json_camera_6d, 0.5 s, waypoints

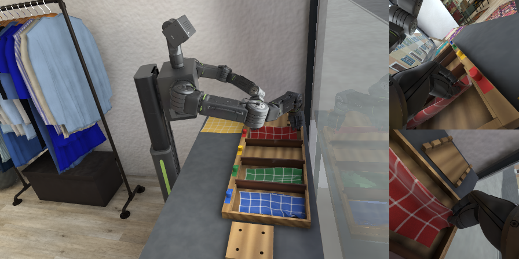R 521 -6 1431, 19 95 25, 32 -30 90, 0, tips 14 35 104, 17 47 106, 3 46 105, -11 41 103, -23 42 92. L 326 -9 1497, 8 95 29, 29 -30 91, 0, tips 14 -35 103, 18 -47 105, 4 -46 105, -11 -40 103, -23 -42 92. Base. Camera 844, -15 -86 -49
{"right": {"position": [0.521, -0.006, 1.431], "rotation": [-0.928, 0.095, 0.360, 0.318, -0.298, 0.900], "gripper": 0.000, "thumb": [0.014, 0.035, 0.104], "index": [0.017, 0.047, 0.106], "middle": [0.003, 0.046, 0.105], "ring": [-0.011, 0.041, 0.103], "little": [-0.023, 0.042, 0.092]}, "left": {"position": [0.326, -0.009, 1.497], "rotation": [-0.953, -0.009, 0.303, 0.291, -0.300, 0.908], "gripper": 0.000, "thumb": [0.014, -0.035, 0.103], "index": [0.018, -0.047, 0.105], "middle": [0.004, -0.046, 0.105], "ring": [-0.011, -0.040, 0.103], "little": [-0.023, -0.042, 0.092]}, "base": [0.000, 0.000, 0.000]}

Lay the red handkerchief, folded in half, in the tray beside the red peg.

{"right": {"position": [0.530, 0.004, 1.458], "rotation": [-0.929, 0.093, 0.358, 0.319, -0.292, 0.902], "gripper": 0.000, "thumb": [0.015, 0.047, 0.099], "index": [0.017, 0.037, 0.102], "middle": [0.004, 0.042, 0.103], "ring": [-0.011, 0.041, 0.103], "little": [-0.023, 0.042, 0.092]}, "left": {"position": [0.334, 0.000, 1.523], "rotation": [-0.953, -0.009, 0.304, 0.293, -0.293, 0.910], "gripper": 0.000, "thumb": [0.014, -0.047, 0.099], "index": [0.017, -0.038, 0.103], "middle": [0.004, -0.042, 0.103], "ring": [-0.011, -0.040, 0.102], "little": [-0.023, -0.042, 0.092]}, "base": [0.000, 0.000, 0.000]}
